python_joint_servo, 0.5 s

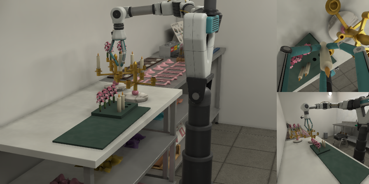R joints 102 57 -110 70 -80 85 -10, 589 -409 232, -3 0 -100, -93 -37 3, 16, tips 0 -11 199, 14 8 199, -14 9 199. Torso joints 487. Base. Camera -466 1800 728, 38 -89 -26, -92 -39 0
arm.servo_j([1.783, 0.990, -1.921, 1.220, -1.402, 1.475, -0.179])
arm.gripper.move(0.016)
arm.move_thumb(0.000, -0.011, 0.199)
arm.move_index(0.014, 0.008, 0.199)
arm.move_middle(-0.014, 0.009, 0.199)
torso.move(0.487)
base.move(0.000, 0.000, 0.000)

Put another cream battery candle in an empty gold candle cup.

arm.servo_j([1.700, 0.833, -1.898, 0.699, -1.356, 1.525, -0.436])
arm.gripper.move(0.001)
arm.move_thumb(0.000, -0.001, 0.196)
arm.move_index(0.000, 0.000, 0.194)
arm.move_middle(-0.001, 0.000, 0.194)
